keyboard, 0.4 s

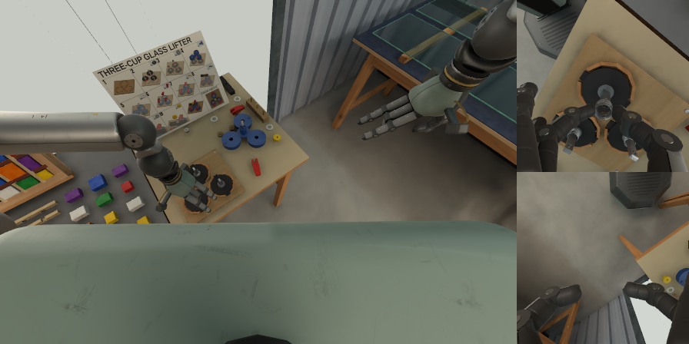R 356 395 299, 0 100 0, -100 0 -1, 45, tips 0 -32 129, 23 101 131, 0 31 130, -23 101 131. L -231 637 214, 4 100 -2, -91 5 41, 18, tips 0 19 144, 23 -82 144, 0 -16 146, -23 -77 145. Base. Camera 725, 0 91 42, 100 0 0

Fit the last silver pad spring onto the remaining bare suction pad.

R> x1 L> f10 w1 x15
